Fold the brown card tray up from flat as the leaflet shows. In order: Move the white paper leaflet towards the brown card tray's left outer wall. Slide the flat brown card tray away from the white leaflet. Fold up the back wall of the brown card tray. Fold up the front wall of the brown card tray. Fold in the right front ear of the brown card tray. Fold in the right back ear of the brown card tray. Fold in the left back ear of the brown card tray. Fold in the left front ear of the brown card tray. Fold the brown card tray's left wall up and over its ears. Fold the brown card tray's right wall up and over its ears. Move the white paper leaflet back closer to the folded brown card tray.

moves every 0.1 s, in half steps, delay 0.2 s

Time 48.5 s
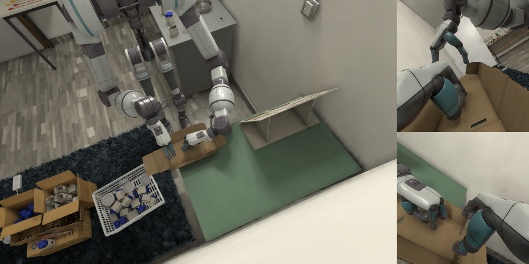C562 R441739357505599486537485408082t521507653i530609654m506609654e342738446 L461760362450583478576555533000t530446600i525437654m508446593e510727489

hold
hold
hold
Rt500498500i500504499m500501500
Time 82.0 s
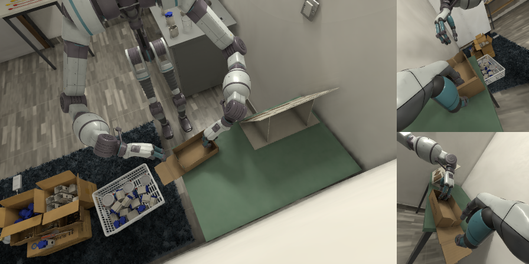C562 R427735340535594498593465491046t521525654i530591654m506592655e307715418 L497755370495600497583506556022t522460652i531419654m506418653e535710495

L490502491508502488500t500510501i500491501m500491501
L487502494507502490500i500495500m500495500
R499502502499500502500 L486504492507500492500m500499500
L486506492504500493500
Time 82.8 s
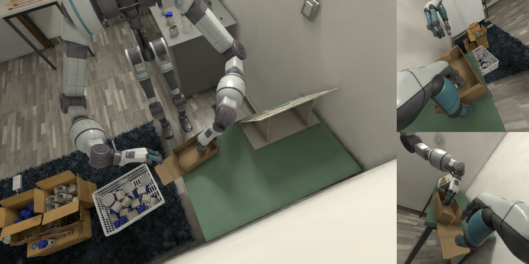C562 R423737337540592501592460501046t521525654i530591654m506592655e307714417 L493757367508599506583490554054t521479653i530405654m506404654e534709485

R502502499 Lm499499501
Li499497502m499498501
Li499496502
Li500495502m500497501
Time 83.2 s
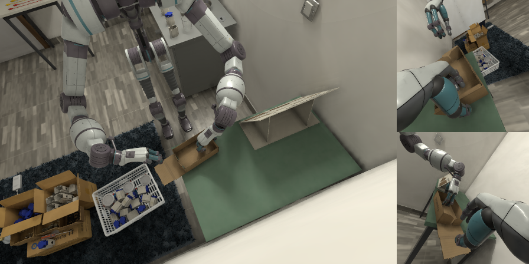C562 R423737337540592501592460501046t521525654i530591654m506592655e307714417 L492757367507600505583492555052t521480653i530407654m506406654e533709485

Li500494501m500497501
R501500496 L503520503i500493501
R502500494
Li500492501
hold
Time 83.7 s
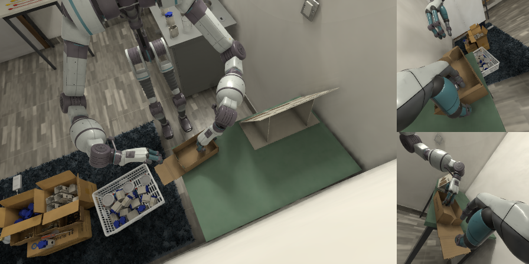C562 R423737337540592501592460501046t521525654i530591654m506592655e307714417 L492757367506600505583492554053t521480653i530407655m506405655e533710485

Li500491501
Lm500498501
R486510483502496492500
R458528459504492480500 Li500490500m500498500
R442546443505488470500
R442558441504486466500 Li500490500
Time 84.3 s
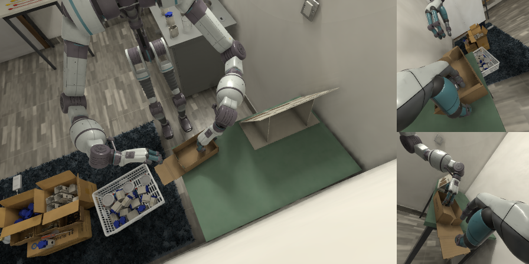C562 R422738336542591502591458502046t521525654i530591654m506592655e308714416 L492757367506600505584492554054t521480653i530407655m506404655e533709485

R452564449504486466500
R464570458505486468500
R476574468505486470500 Li501489501
R488576478504486472500
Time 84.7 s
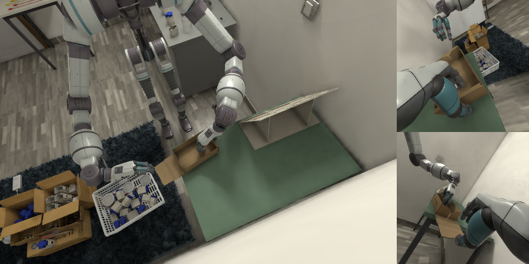C562 R411748325562578509577437509046t521525654i530591654m506592655e316718415 L492757367507600505583492554054t522480653i530406654m506404654e533710485

R496580486503488476500 Li500489502m500500502
R504592493503494484500 Li500489502
R510590501502498492500
R517564507 Li500488501m500500501
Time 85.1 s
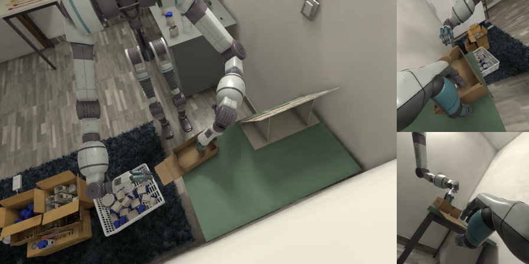C562 R408763321577561518560421514046t521525654i530591654m506592655e332717405 L493757367507600505584492554055t522480653i530406654m506403654e533709485

R527534514501500502500
R542518527
R545500530
R528468517499500502500e472526540 Li500488500
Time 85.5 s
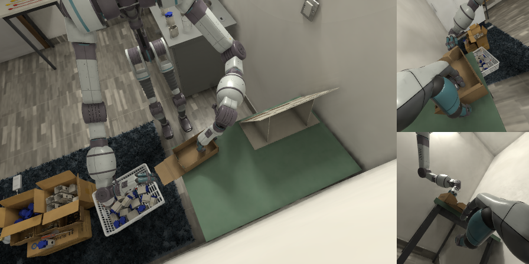C562 R411776323580557519556418513046t521525654i530591654m506592655e343714400 L493757367507600505584492554054t522480653i530405655m506404655e533709485

R511444505499498504500e458516531
R508430502498498506500m499500500e455510524
R515426506498496508500 Lm500501500
R524422509497492512500
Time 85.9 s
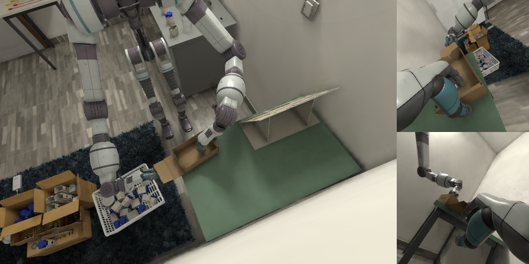C562 R417771327578559519558420514046t521525654i530591654m506591655e338720408 L493757367506600504584492554055t522480653i530404655m506404655e533709485

R535428514496488515500
R547434516495482517500
R560444515494478519500 Li500491501
R570456516493476517500
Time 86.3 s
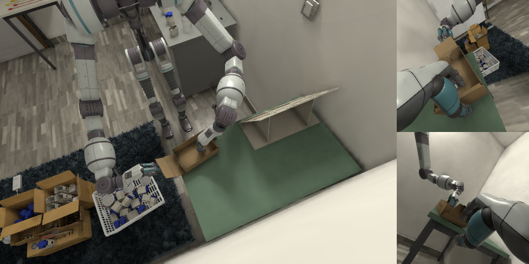C562 R422755330571567521564426519046t521525654i530591654m505591655e331720410 L492757367507600504584492554056t522480653i530403654m506404655e533710485

R572468519494476515500m501501500 Li500492501
R565480519494478513500
R558486517495484511500
R550492521496490507500m500501500e523492486
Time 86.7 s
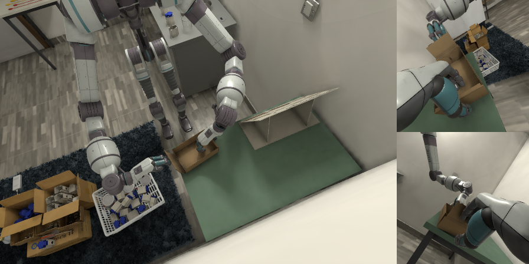C562 R435745334557577529569436534046t521525654i530591654m506591654e337715402 L492757367506600505584492554055t522480653i530403655m506404655e533709485

R545502524499494504500e516500496 Li500493501
R539514524
R537530523i500504501 Li500493501
R530542517503500497500i500505501 Lm500499500
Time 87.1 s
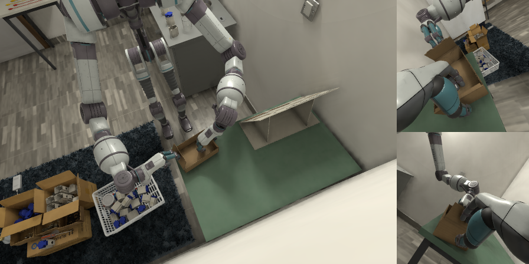C562 R446743339550581531569441542044t521525654i530587654m506591654e342713399 L492757367506600505584492554055t522480653i530403655m506405655e533709485

R522542511504502495500i500505501 Li500493501
R511526505i500501501
R502510501501500498500i500499500
R501504498 Li500494501
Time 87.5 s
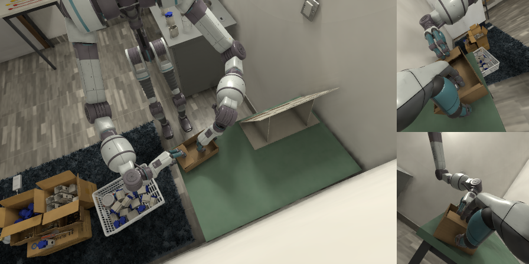C562 R452750343552579532568439541047t521525654i530592655m506592654e347716401 L492757367506600505583492555055t522480653i530403655m506404655e533710485

Rm499500500
Li500495501
R501504496499500502500t500503499
R507504492499500504500t500506499
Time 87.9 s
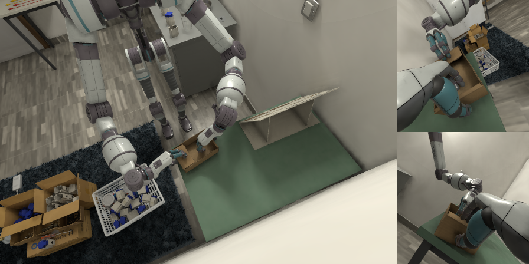C562 R452750344553579533567438541047t521525654i530592655m506593654e347717402 L492757367506600505583492554055t522480653i530404655m506404655e533710485

R512506487496500507500m501500500 Li501495500
R512508489495500509500t500499500
R508506494495500511500t500504499i500495499m500497499
R504508499492500512500
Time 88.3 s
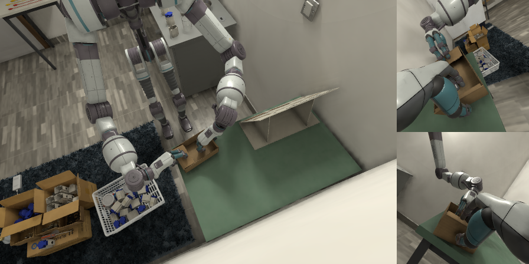C562 R453751342551580532569440542043t522529653i530592655m505593654e348716400 L492757367506600505583492555055t522480653i530404655m506404655e533710485

R504510499490500514500m500498500 Li500496501
R504512499489502518500
R502514499488502521500m500499500
R502516499486500525500
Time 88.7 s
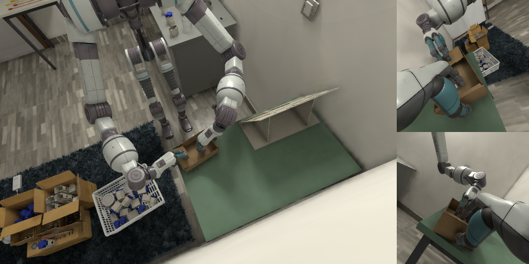C562 R454752342543586527573449545039t522531652i530589654m506591654e348714399 L492757367506600505583492555055t522480653i530404654m506404655e533710485

R502516499484500527500
R501516498484500527500t500501500i500498500
R497514497487500523500
R501498498504500495500t500501500 L501502498500500500500
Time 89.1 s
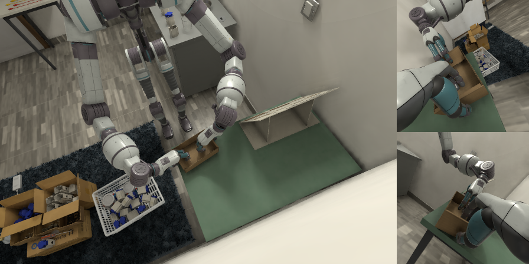C562 R454755342528594517581467549037t522532652i530588654m506590654e346712396 L492757367506600505583492555055t522480653i530404655m506404655e533710485

Rt500502500i500497500m500499500 Li500497501
R501500498t500503500m500498500 Li500499500
Ri500497500 Li500500499
Rt500505499i500496499m500498500 Li500502499
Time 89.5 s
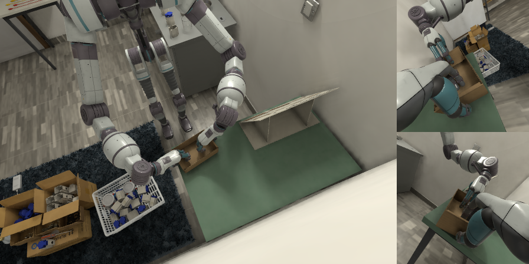C562 R453755341525595516582470549035t522533652i530588654m506590654e345712396 L492757367505600504583494555056t522480653i530402655m506404655e533710485

Rt500505499i500495499m500498500
R500504500498500501500t500507499i500495499m500498500 Li500502500
R498506501490500512500t500507499i500495500m500498500 Li500502500
R494508500486498521500t500508498i500494499m500497499
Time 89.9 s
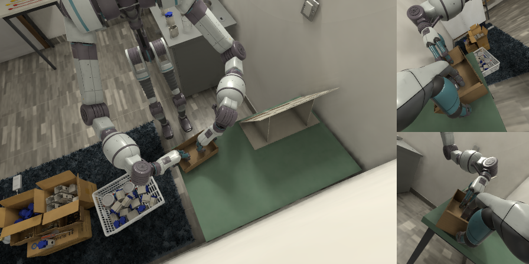C562 R454755341525595516582470549033t522534652i530586654m506588654e346712396 L492757367506600505583493555056t522480653i530403654m506404655e533710485

R492506500491498516500t501508498i500493499m500496499
R494504498t501507498i500493498m500496499
Rt501507499i500493499
R498502499500500500500t500508499i500493499m500498500
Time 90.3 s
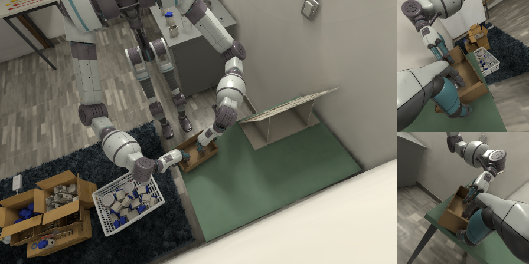C562 R452756341515598509584482552025t522539651i530583654m506585653e345710394 L492757367506600505583492555055t522480653i530404654m506404655e533710485

R500500500t500508498i500493499m500497500
Rt500510498i499491498m500496500
Rt501511497i499490497m500495499
Rt501513496i500489497
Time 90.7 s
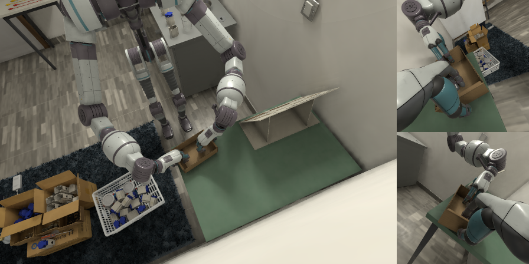C562 R452756340515598509584483552019t522542651i530580654m506582653e344710394 L492757367506600505583492555055t522480653i530405654m506404655e533710485

R499504502t501514496i500488497m500495499
R499504504t502515496
Rt502516495i499487497m501495499
Rt502518494i500486496m501494498
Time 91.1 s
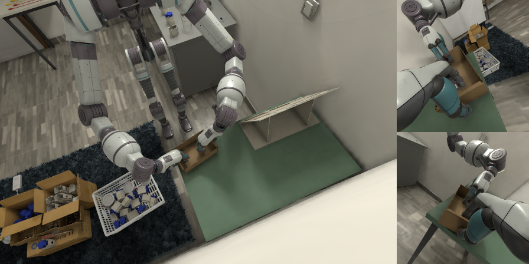C562 R452756340515598509584482552017t522542652i530579654m505581653e344710394 L492757367506600505583492555055t522480653i530405654m506404655e533710485

Rt502519494m501493498
Rt502520493i500485495
R500504500501500498500
R498502499504500495500t502522492i499484494m500493497
R498502499507500492500
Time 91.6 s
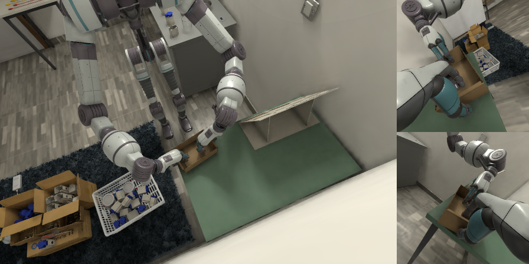C562 R452756341515598509584482552016t522542652i530578654m506580654e344710394 L492757367506600505583492555055t522480653i530405654m506404655e533710485

R498500499507500492500t502523492i499483494m500492497
R498500499505500491500t503524491i500482494
R498498499505500489500 Li499499501
Rt503525491i500481494m500491497
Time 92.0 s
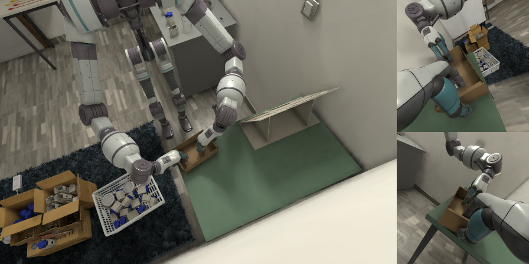C562 R451756341521597513583476551015t522544652i529578654m506579654e344711395 L492757367506600505583493555054t522480653i530405654m506405655e533710485

R500500500503500497500 Lm499500500
Rt503525490i499482493m500491497 Li500497500
Rt503526489i499481493m501491497 Lm500500499
Rt503525489i499482493m501492497 Lm501500500
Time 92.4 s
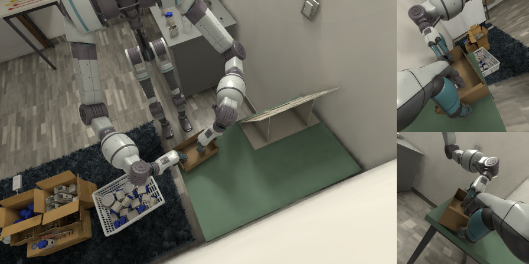C562 R451756341525596515582471550005t522548651i530573653m506575653e344712396 L492757367506600504583493555054t522480653i529406655m505404655e533710485

Rt503526489i500481493m501491497
Rt503527488i500480492m500491496 Li501496500
R502502501497500503500t504528488
R502506501495500509500
R504510501493500510500 Li500497500
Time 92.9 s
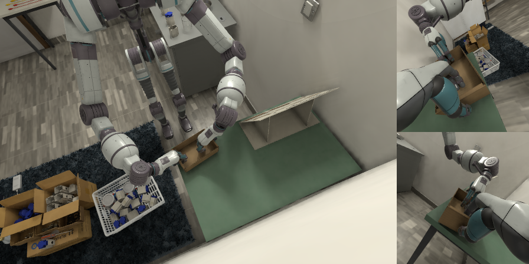C562 R451756341525596515582471550004t522549651i530572654m506574653e344712396 L492757367506600505583493555054t522480653i530406655m506404655e533710485

R503512503492500512500
R503516503492500514500
R503520503492500514500
R501522502495500511500 Li500500501
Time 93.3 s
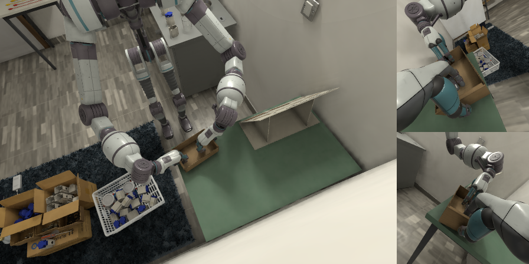C562 R452756341518598510583479551004t522549651i530572654m506574653e344710395 L492757367506600505583492555056t522480653i530403654m506404655e533710485

Li500501500
Li500501500
Li500501500
Rt503527488i499482492m501492497 Li500502500
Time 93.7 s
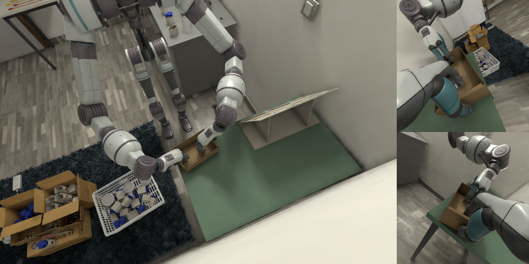C562 R452757341511599506585487552003t522549651i530572653m506573652e345709394 L492757367506600504583493555056t521480653i530403655m506404655e533710485

R500520500t501513495i499491497m500496499 L503500497
R499516502t500499500i500500501m499500500 L503496497
R499514502i500501500m500501500 L501492496t500499499i500502500
R500510500 L501488498t500499500i500501500
R500498500t501500500i500500499m500501500 L501488498
